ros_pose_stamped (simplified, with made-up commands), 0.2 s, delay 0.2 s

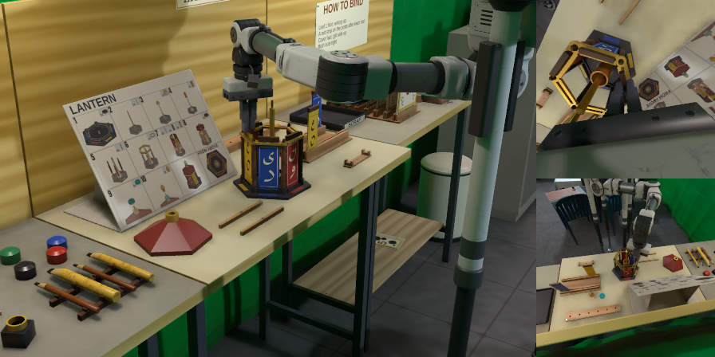R 672 344 166, 0 0 -100, 17 99 0, 7. Base. Camera -686 1158 677, 78 -50 -38, -54 -84 0
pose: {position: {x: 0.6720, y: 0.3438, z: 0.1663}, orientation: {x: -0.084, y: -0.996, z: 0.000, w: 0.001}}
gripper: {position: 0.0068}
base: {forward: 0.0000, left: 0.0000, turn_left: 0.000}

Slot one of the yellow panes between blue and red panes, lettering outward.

pose: {position: {x: 0.6717, y: 0.3447, z: 0.1615}, orientation: {x: -0.084, y: -0.996, z: 0.000, w: 0.000}}
gripper: {position: 0.0000}
base: {forward: 0.0001, left: 0.0001, turn_left: 0.000}
